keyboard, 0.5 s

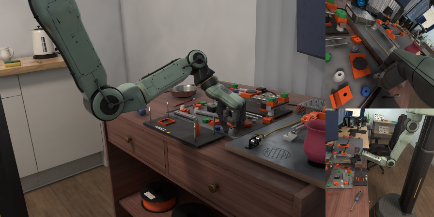R 214 386 964, 0 100 0, 86 0 -51, 4, tips 19 39 149, 21 73 150, 8 52 81, -14 49 72. Base. Camera 412, -2 30 96, 100 6 0

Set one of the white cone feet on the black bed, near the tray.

> a4 r46 s1 x4 middle 0 1 -4 ring 0 1 -3
